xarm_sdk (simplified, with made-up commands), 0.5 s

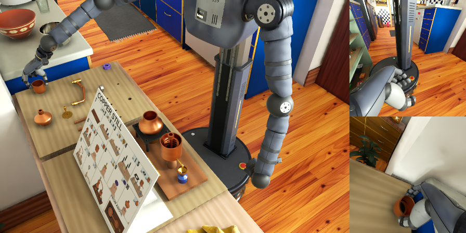R 599 -615 856, 0 0 -100, 83 -56 0, 52, tips 15 11 125, 24 79 126, 6 78 126, -10 40 66, -21 40 59. L 113 367 584, -58 21 -79, 33 94 1, 37, tips 15 -21 124, 21 -72 126, 4 -73 125, -13 -73 121, -28 -75 109. Base. Camera 1017 637 1758, -53 -48 -70, -67 74 0
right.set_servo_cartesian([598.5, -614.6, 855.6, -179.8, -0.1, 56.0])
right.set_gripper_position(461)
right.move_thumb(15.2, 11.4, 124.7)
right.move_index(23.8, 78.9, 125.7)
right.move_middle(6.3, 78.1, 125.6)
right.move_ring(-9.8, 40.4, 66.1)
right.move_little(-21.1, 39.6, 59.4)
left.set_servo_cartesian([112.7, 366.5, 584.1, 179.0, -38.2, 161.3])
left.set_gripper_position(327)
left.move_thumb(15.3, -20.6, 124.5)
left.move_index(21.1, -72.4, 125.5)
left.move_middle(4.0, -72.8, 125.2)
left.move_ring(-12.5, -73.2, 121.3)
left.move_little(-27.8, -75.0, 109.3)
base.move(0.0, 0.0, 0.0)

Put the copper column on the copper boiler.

right.set_servo_cartesian([596.5, -608.9, 873.5, -179.7, -0.1, 57.1])
right.set_gripper_position(302)
right.move_thumb(16.3, 31.4, 122.3)
right.move_index(22.6, 67.9, 124.3)
right.move_middle(6.3, 67.7, 123.1)
right.move_ring(-9.7, 40.3, 60.6)
right.move_little(-20.2, 39.7, 55.3)
left.set_gripper_position(331)
left.move_thumb(15.4, -20.5, 124.3)
left.move_index(21.0, -72.8, 125.2)
left.move_middle(4.1, -73.0, 125.3)
left.move_little(-27.8, -75.1, 109.3)
